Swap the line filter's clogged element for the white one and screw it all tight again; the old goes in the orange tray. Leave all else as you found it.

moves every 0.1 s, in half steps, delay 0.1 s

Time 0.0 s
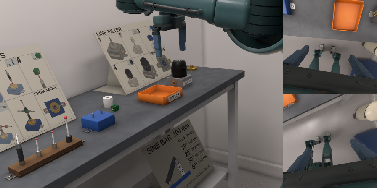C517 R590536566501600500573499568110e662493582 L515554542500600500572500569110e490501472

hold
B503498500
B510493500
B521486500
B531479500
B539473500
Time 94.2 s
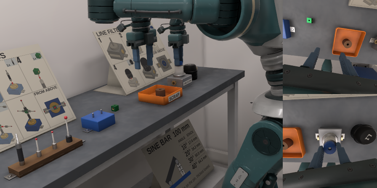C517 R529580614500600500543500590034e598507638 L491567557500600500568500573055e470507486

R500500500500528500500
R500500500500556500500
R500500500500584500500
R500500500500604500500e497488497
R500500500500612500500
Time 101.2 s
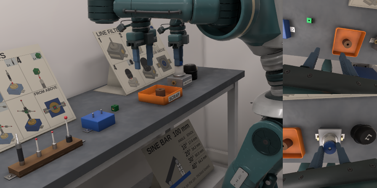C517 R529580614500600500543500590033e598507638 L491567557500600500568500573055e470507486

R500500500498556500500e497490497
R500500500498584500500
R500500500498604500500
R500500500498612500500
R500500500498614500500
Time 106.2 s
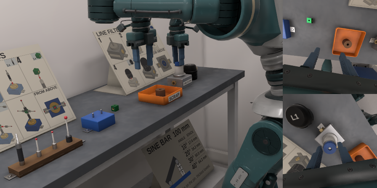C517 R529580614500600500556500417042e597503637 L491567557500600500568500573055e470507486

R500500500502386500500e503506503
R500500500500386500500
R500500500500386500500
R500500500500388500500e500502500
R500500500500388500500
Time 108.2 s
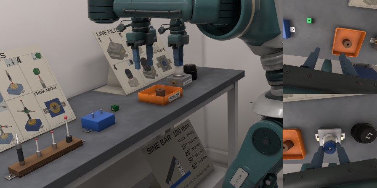C517 R529580614500600500550500587034e598507638 L491567557500600500568500573055e470507486

R500500500500594500500
R500500500498606500500
R500500500498612500500
R500500500498614500500
R500500500498614500500e497488497
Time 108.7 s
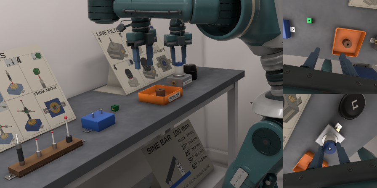C517 R529580614500600500599500514034e597506638 L491567557500600500568500573055e470507486

R500500500498614500500
R500500500498614500500
R500500500498612498500
R500500500498614498500
R500500500498614500500e497484495
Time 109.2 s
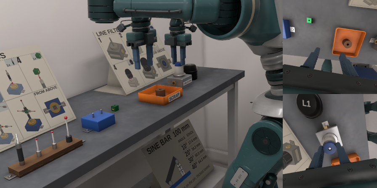C517 R529580614500600500563500422034e597503637 L491567557500600500568500573055e470507486

R500500500498614500500
R502500500498614500500
R502500500498612500500
R500500500496614499500
R500500500496614499500
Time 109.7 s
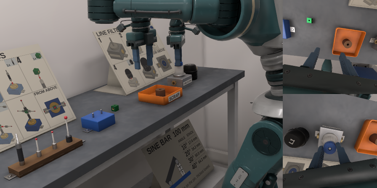C517 R529580614500600501465501406034e596500636 L491567557500600500568500573055e470507486

R500500500498614500500
R500500500498614502500e499484496
R500500500498612502500
R500500500500612500500
R500500500500614500500
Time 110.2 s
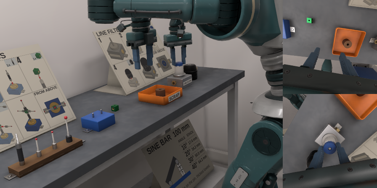C517 R529580614500600500400500493034e595496635 L491567557500600500568500573055e470507486

R500500500500614500500
R500500500498604500500
R500500500498586500500e495484493
R500500500500558500500
R500500500500526500500
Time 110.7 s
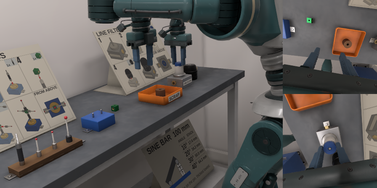C517 R529580614500600500426500567034e594493633 L491567557500600500568500573055e470507486

hold
hold
R500500500500500500510
R500500500500500500509
hold
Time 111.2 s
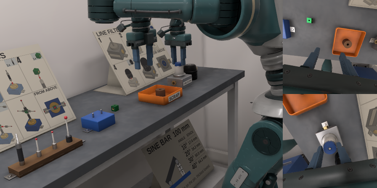C517 R529580614500600500430500572043e594492633 L491567557500600500568500573055e470507486

hold
R500500500500496500500
R500500500500472500500
R500500500500444500500
R500500500500416500500
R500502500500396500500
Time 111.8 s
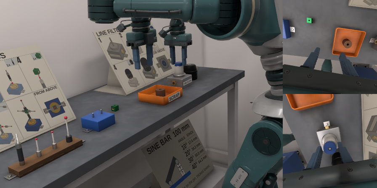C517 R529580614500600500413500549043e595494634 L491567557500600500568500573055e470507486

R500502500502388500500
R500500500502386500500
R500500500502386500500e505512505
R500500500500388500500
R500500498500386500500
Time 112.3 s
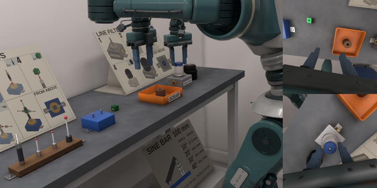C517 R529580614500600500408500461043e595498635 L491567557500600500568500573055e470507486

R500500500500386500500e502506502
R500500500502386500500
R498500500502386502500
R500500500500388500500
R502500500500386500500
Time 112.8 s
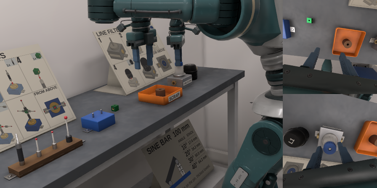C517 R529580614500600500497500400043e596502637 L491567557500600500568500573055e470507486

R500500500500386500500
R500500500502386500500
R500500500502388500500e500502500
R500500500500388500500
R500500500500386500500
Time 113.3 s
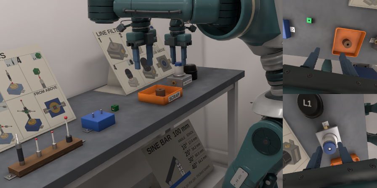C517 R529580614500600500585500447043e597504637 L491567557500600500568500573055e470507486

R500500500500386500500
R500500500500386500500
R500500500500386500500e503506503
R500500500502388502500
R500500500502390502500
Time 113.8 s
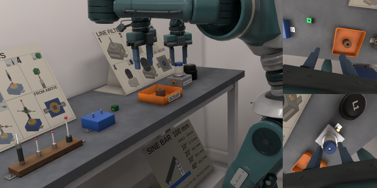C517 R529580614500600500593500536043e597506638 L491567557500600500568500573055e470507486

R500502500500404500500
R500500500500426500500
R500500500500456500500
hold
hold
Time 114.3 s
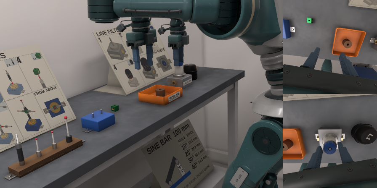C517 R529580614500600499542501591043e598508638 L491567557500600500568500573055e470507486

R500500500500500500476
hold
hold
R500500500
R500500500500508500500
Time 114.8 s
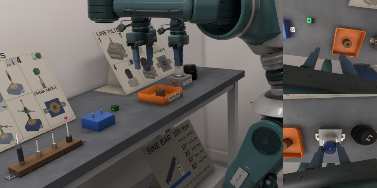C517 R529580614500600499542501591034e598508638 L491567557500600500568500573055e470507486

R500500500500542500500e497490497
R500500500500578498500
R500500500500602498500
R500500500500610500500
R500500500500612500500
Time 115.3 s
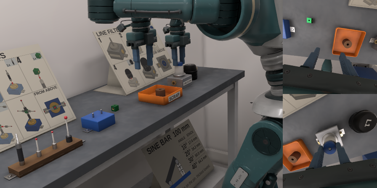C517 R529580614500600500585500552034e598506638 L491567557500600500568500573055e470507486

R500500500498614500500e497490497
R500500500498612500500
R500500500498614500500
R500500500498614500500
R500500500498614500500
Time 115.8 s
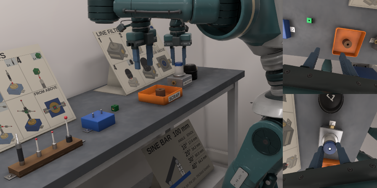C517 R529581614500600500589500453034e597504638 L491567557500600500568500573055e470507486

R502500500498614498500e495484495
R502500500498612498500
R502500500498614500500
R502500500498614500500
R502500500496614499500
